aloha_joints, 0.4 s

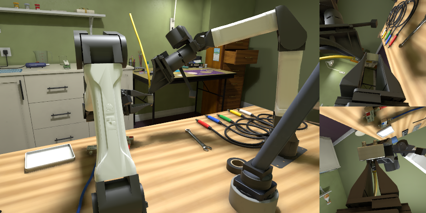R joints 30 6 102 20 59 -11, 413 -8 179, 34 78 -52, -86 48 15, 12. L joints 16 31 118 -56 10 98, 391 22 158, -11 -99 -1, -18 3 -98, 27. Camera -194 421 363, 76 -58 -31, -60 -80 2
[0.283, 0.538, 2.053, -0.974, 0.173, 1.711, 0.36, 0.516, 0.106, 1.772, 0.349, 1.034, -0.194, 0.16]

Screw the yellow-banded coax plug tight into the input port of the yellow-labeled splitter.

[0.271, 0.538, 2.053, -0.974, 0.173, 1.711, 0.23, 0.731, 0.087, 1.749, 0.386, 1.706, 0.217, 0.12]
